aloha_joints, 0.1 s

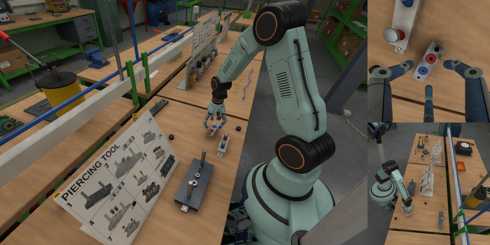R joints 40 26 121 8 28 -38, 310 -271 66, 0 -1 -100, 99 -14 0, 69, tips 0 -43 147, 37 21 147, -37 21 147. Torso joints 302. Base. Camera 212 471 704, 26 -71 -66, -93 -37 4
[0.696, 0.457, 2.109, 0.131, 0.493, -0.667, 0.49, 0.000, -0.043, 0.147, 0.037, 0.021, 0.147, -0.037, 0.021, 0.147, 0.302, 0.000, 0.000, 0.000]

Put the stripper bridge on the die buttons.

[0.693, 0.478, 2.109, 0.135, 0.472, -0.668, 0.49, 0.000, -0.043, 0.147, 0.037, 0.022, 0.147, -0.037, 0.022, 0.147, 0.302, 0.000, 0.000, 0.000]
